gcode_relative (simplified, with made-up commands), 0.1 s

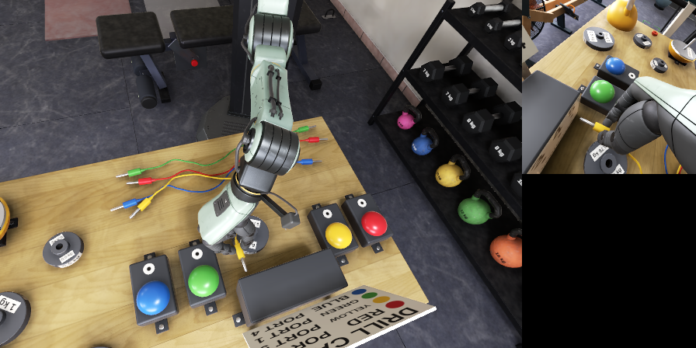R 846 31 72, 6 31 -95, 41 -87 -26, 1, tips 21 41 149, 22 69 151, 8 53 79, -14 51 70. Base. Camera 1031 34 679, -52 4 -85, -12 99 12

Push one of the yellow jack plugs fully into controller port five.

G91 G1 X0.9 Y1.1 Z-0.2 A-1.8 B-1.0 C0.0 S0.3
